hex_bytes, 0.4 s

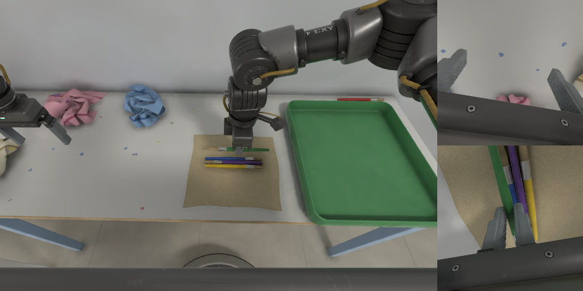R 59 507 348, 0 100 1, -3 1 -100, 12. L -450 433 323, 0 100 0, -100 0 0, 110. Base. Head 0 55. Camera 570, 0 82 57, 100 0 0

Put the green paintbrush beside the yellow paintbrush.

797860900800800800E98800800800800800800000800800800800800
